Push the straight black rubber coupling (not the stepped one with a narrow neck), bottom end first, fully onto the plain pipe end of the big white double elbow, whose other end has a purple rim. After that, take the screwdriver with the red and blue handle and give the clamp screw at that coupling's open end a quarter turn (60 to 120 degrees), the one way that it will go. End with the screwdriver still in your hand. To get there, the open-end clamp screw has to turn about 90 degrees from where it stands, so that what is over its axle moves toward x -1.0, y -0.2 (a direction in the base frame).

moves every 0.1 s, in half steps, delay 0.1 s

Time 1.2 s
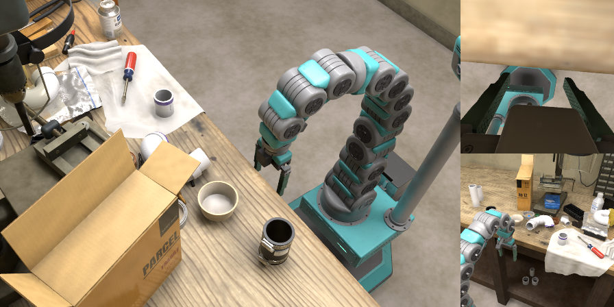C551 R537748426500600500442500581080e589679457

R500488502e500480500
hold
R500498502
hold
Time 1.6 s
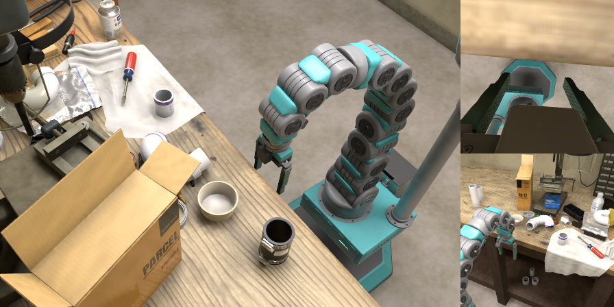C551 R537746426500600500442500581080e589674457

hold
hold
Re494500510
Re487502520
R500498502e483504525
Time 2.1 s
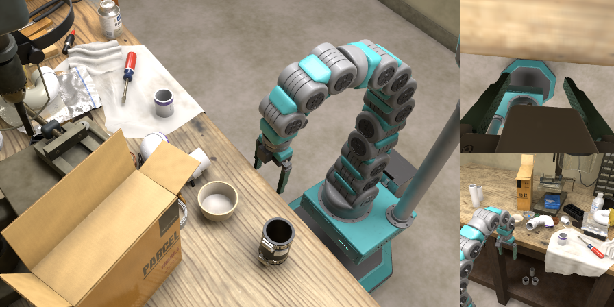C551 R537746426500600500442500581080e588675458

Re483504525
Re483506523
Re481506523
Re481508523
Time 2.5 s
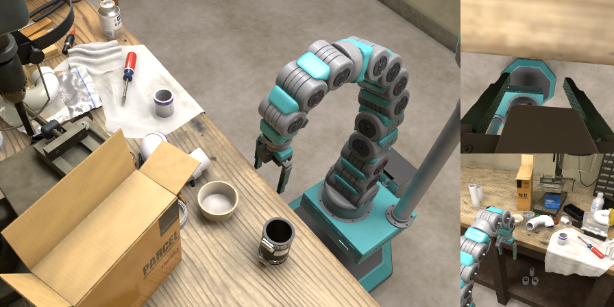C551 R537746426500600500442500581080e584676463

Re481508521
Re481510519
Re481510519
Re481510519
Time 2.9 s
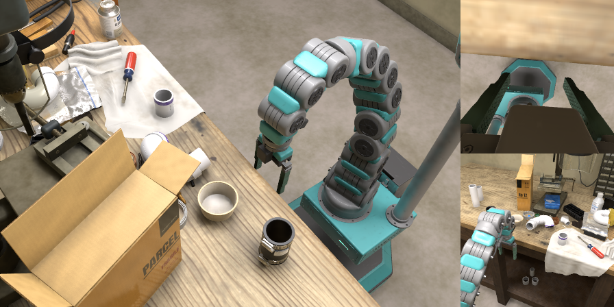C551 R537746426500600500442500581080e580677468

Re479512517
Re479514517
Re478512515
Re478514513
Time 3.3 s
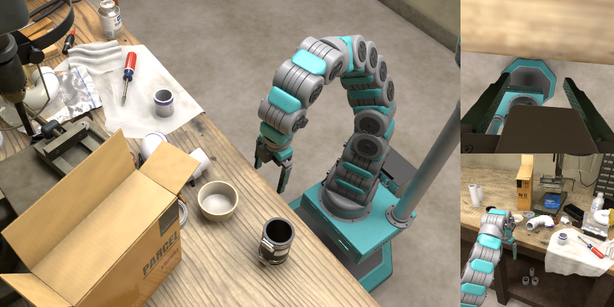C551 R537746426500600500442500581080e575680472

Re480512511
R504484498498504506500
R510464496498508514500
R518446491497514522500
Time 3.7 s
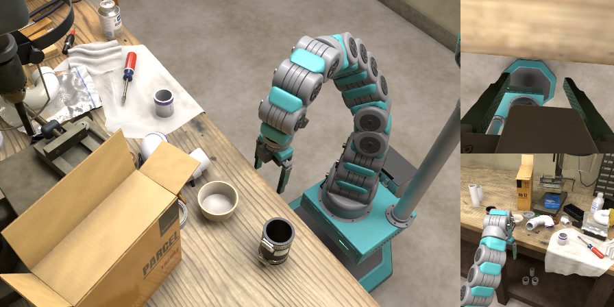C551 R537745426498600499443499582080e573682474

R521434483495518526500
R521428475493520528500
R521430465493520530500
R521434457493520530500
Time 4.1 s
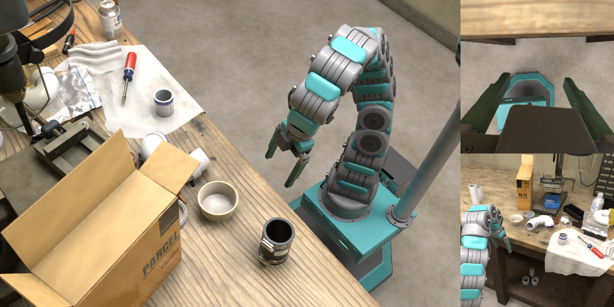C551 R542731422479598498455492589080e589674472

R520440451495520530500
R520446445495518530500
R518450441493518530500
R514456437493520530500
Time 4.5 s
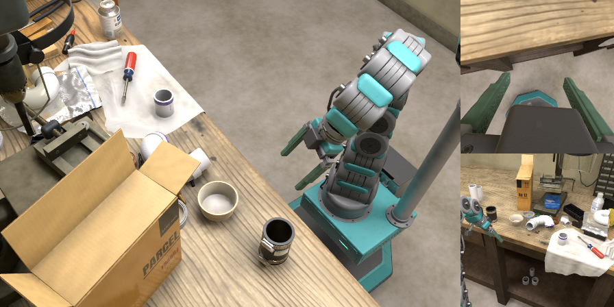C551 R547717411456590500471486595080e607670461

R512464432493520530500
R510468428493518530500
R510470428493518530500e537518423
R508476428493520530500e525520421
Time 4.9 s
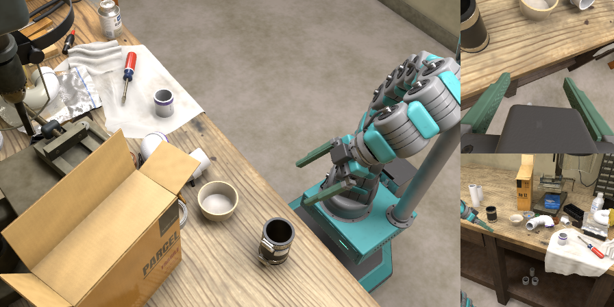C551 R550708396436577504490486598080e621672444

R505482426495520530500e527528413
R503484426495520532500
R501488422493518532500
R495492424493518532500
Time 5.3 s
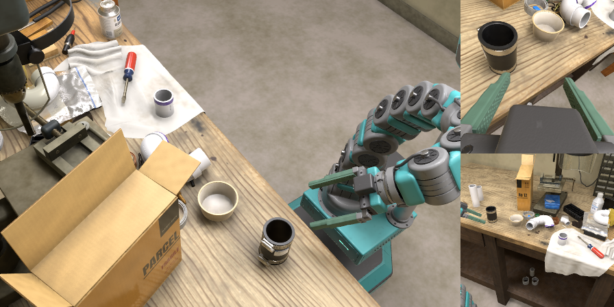C551 R551703379421560513508490599080e627678424

R489498426495518530500
R484502441495516526500
R479508465495512520500
R483506485496506512500
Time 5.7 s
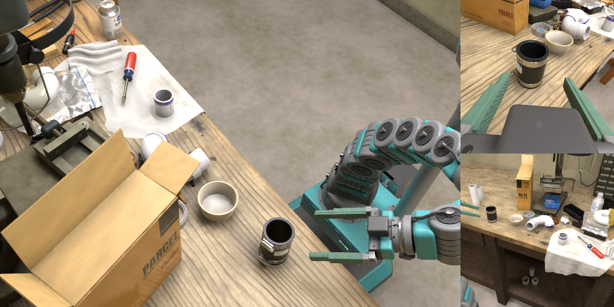C551 R550703362412542523524497597080e629690402

hold
R500498504500500500500
hold
R500498502
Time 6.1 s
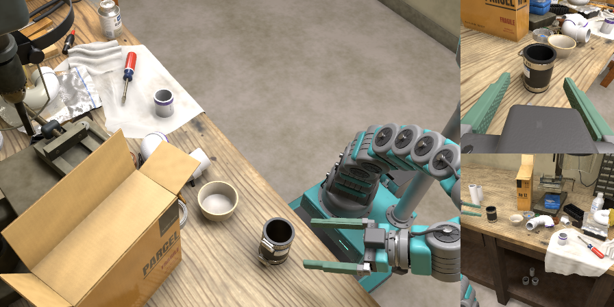C551 R548704360411537525527500596080e628692398

hold
R500496504
hold
R500496504
hold
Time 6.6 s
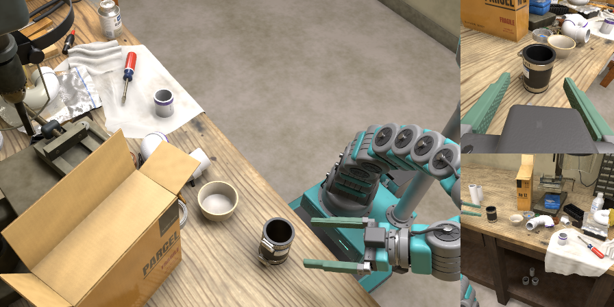C551 R548703360411537525526500596080e628692398

hold
R480508507
R458516511
R447522516
R443526516
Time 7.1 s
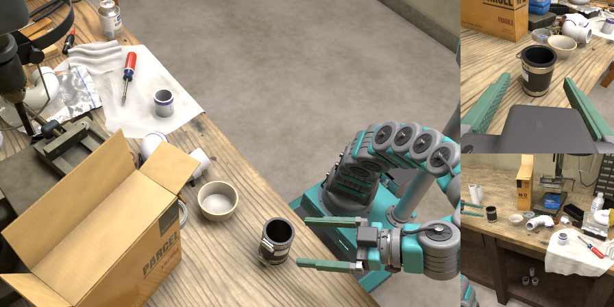C551 R543705361411537525527500596080e626692399

R448522514
R458516511500500500460
R474510511500500500460
R486504506498500500460
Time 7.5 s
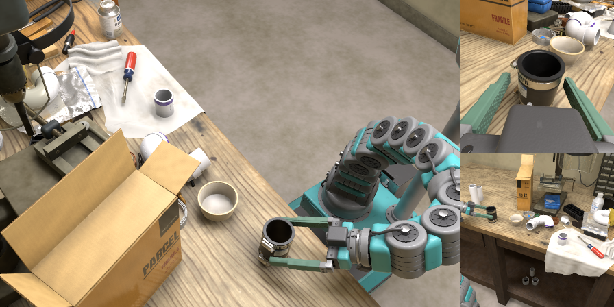C551 R532710364411537525527500596080e621691401

R494500502
R498500502500500500460
R500498502500498500460
R500498502500498500490
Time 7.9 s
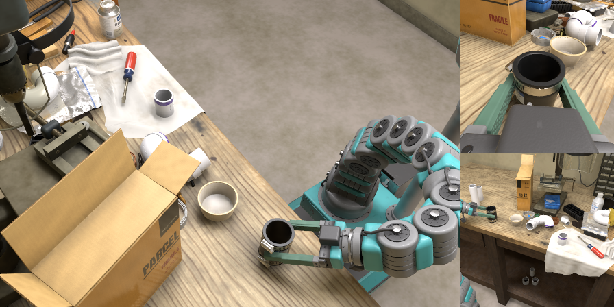C551 R530711365411537525527500596061e620691401

R500498502500500500490
R500498502500500500490
hold
hold
hold
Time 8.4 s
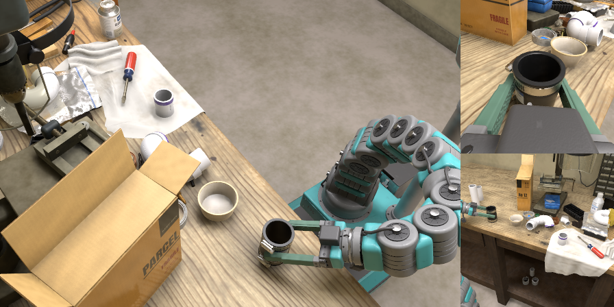C551 R530711365411537525526500596060e620691401

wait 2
R506482514496504502500
R511464528490508504500
R507458542482514509500
R504462552476518511500
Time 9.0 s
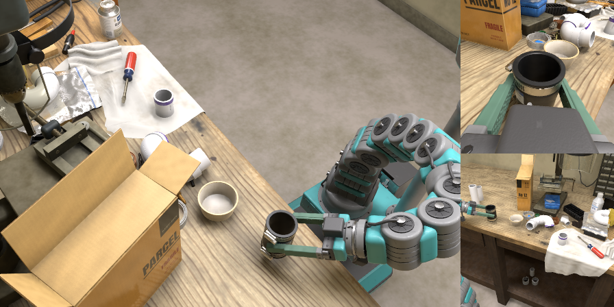C551 R531707369411537526530506595060e621690403

R500470558474520513500
R496478560474522513500
R492482562474522513500e501490522
R490484564474522513500
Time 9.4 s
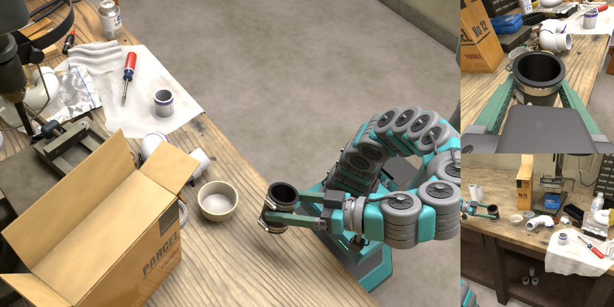C551 R531701381412534533543527586060e623688408

R488490564474522513500
R488492562474522513500
R486494563474522513500
R484496563472520513500
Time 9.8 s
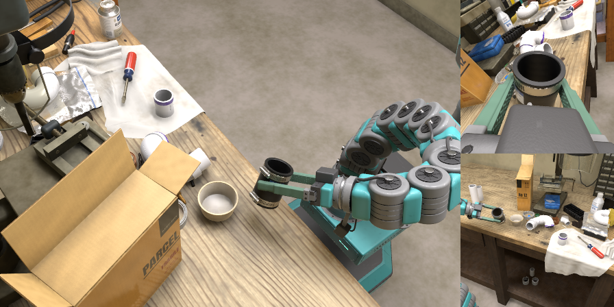C551 R528699395415532541552548570060e623686413

R482498563472520513500
R482500561474522513500
R480504559474522513500
R480504559474520513500
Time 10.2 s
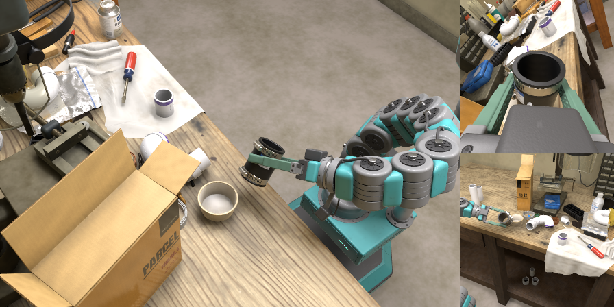C551 R524699409419533548556566549060e622686418

R478504559474520513500
R476508557474522513500e478492515
R472512555474522511500e474492513
R466514551474520511500e472496507
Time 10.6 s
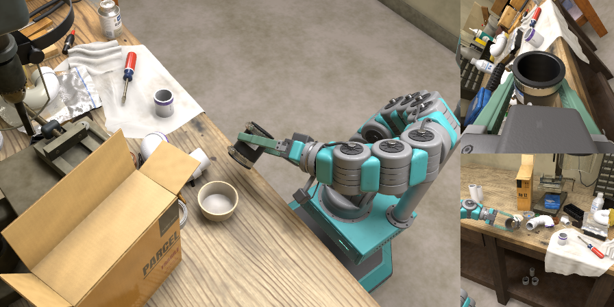C551 R519701421424535554555579526060e619685421

R461518541474520513500e468500501
R457522532474518513500
R458520513484512509500
R466516499492506504500
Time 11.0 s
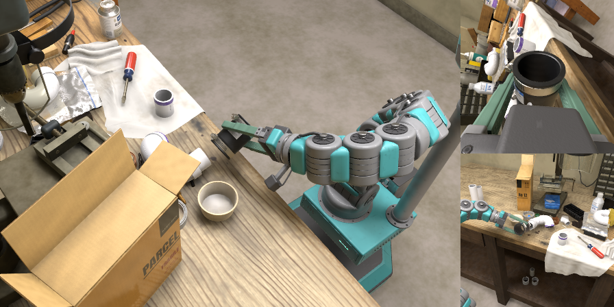C551 R510706429429540558550587502060e611684422

R482510497
hold
hold
hold
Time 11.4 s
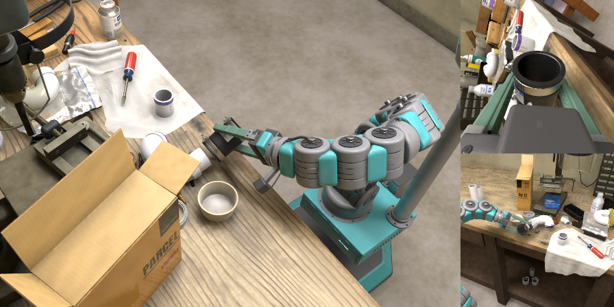C551 R507708428429540558549587499060e607685420

hold
hold
R500500502
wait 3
R494498500500500502500
R488496498498502502500
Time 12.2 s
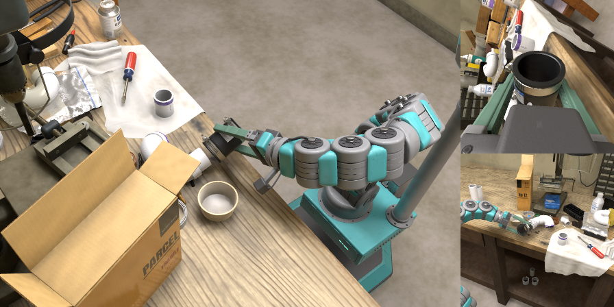C551 R507708428429540558549587500060e607685420

R486498498
R490502498
R494502498
R496502498
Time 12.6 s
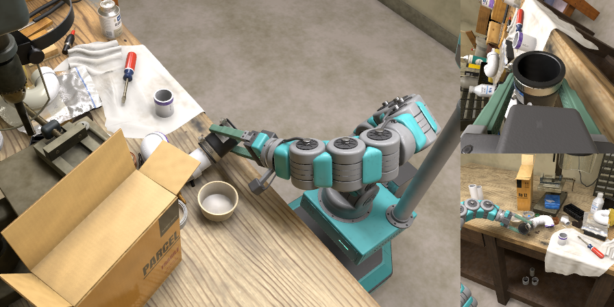C551 R504708427429540559548588498060e605685419

R498502500
R500504502498500504500
R500506502494500508500
R498506500492498510500
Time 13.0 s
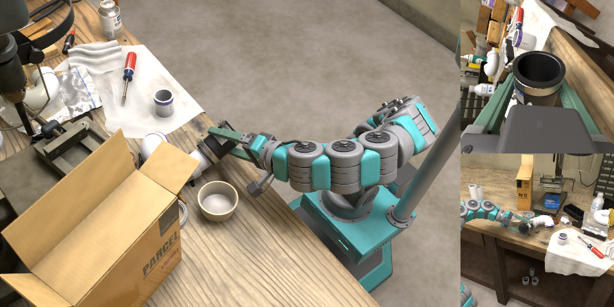C551 R503709427429539559547588498060e604686418

R496508500488498514500
R496508500486500514500
R496504498492500508500
R496500498
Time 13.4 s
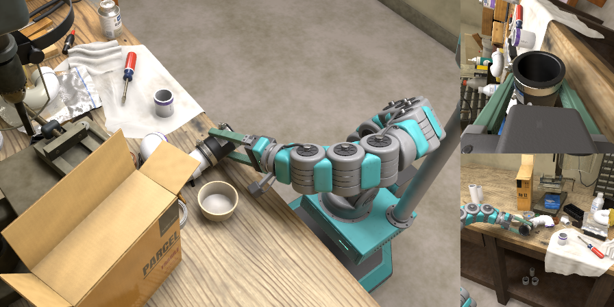C551 R503711427425536555538592491060e608688418

R496500498
R496498500
R494494498504500496500
R492490496510500490500
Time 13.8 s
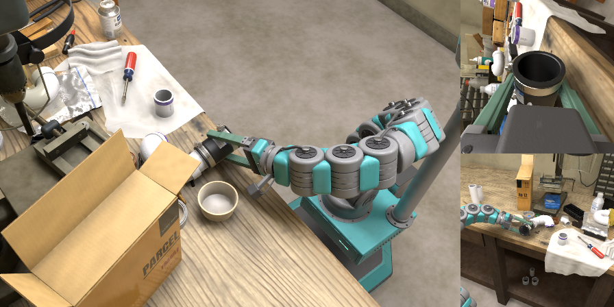C551 R502711426425536555537592491060e607688417

R490488494512500486500
R490486494510500486500
R492488498510500488500
R492492498508500488500
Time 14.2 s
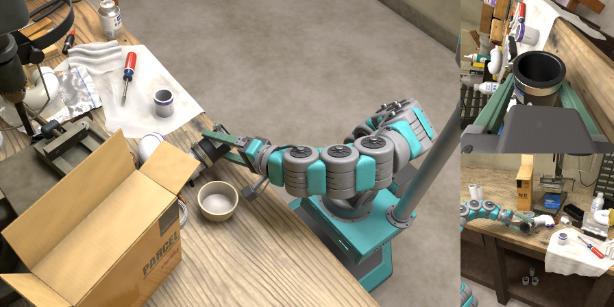C551 R500708424428538558545589497060e601687416

R494496500504500492500
hold
hold
R500502502502500496500
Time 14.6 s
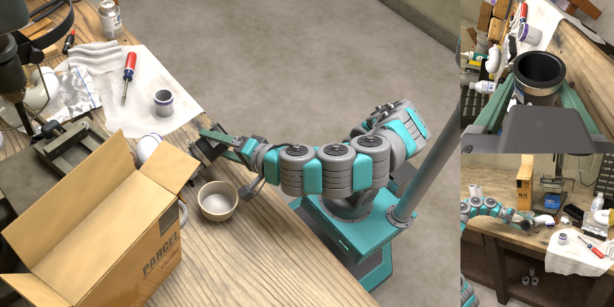C551 R499707424430540559549587500060e599686415

hold
hold
R502492506504496496500
R504482510510494492500
R509470516516490487500
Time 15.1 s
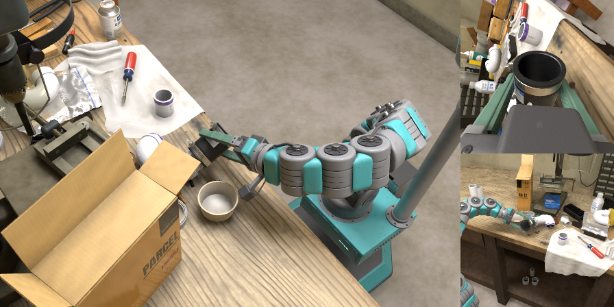C551 R499707424429540559550587502060e599686415

R509464518520486485500
R511460520521484483500
R509462518521482483500
R509464518521484483500
